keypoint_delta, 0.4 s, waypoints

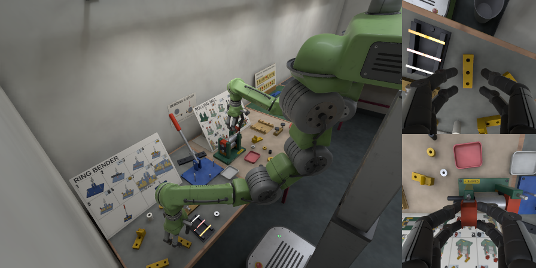R 155 669 994, 1 100 0, -69 1 -72, 21, tips 19 -18 146, 18 19 146, -18 18 146, -18 -19 146. L -141 787 422, 0 100 0, -45 0 -89, 39, tips 18 27 146, 18 -27 146, -18 -27 146, -18 27 146. Base. Camera 841, -4 58 82, 100 7 0

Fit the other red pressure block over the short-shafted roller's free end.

R501530499489500491509500512t500520491i500471486m500473487r500528487 L500500500498500496502500504t500500500i500499500m500500500r500499500 B500500500
